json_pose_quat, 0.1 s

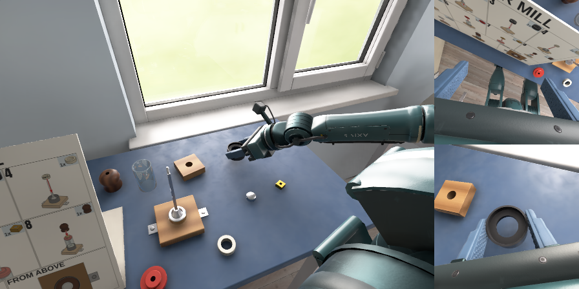R 465 -370 50, 70 29 -65, 37 -93 0, 55. L 392 141 307, 0 0 -100, 0 -100 0, 110. Base. Head -35 40. Camera 99 -49 470, 63 -44 -64, -57 -82 0
{"right": {"position": [0.465, -0.370, 0.050], "rotation": [0.081, -0.892, -0.172, -0.411], "gripper": 0.055}, "left": {"position": [0.392, 0.141, 0.307], "rotation": [0.000, 1.000, 0.001, 0.000], "gripper": 0.110}, "base": [0.000, 0.000, 0.000], "head": [-0.605, 0.695]}

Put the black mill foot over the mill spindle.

{"right": {"position": [0.458, -0.340, 0.091], "rotation": [0.098, -0.885, -0.206, -0.407], "gripper": 0.045}}
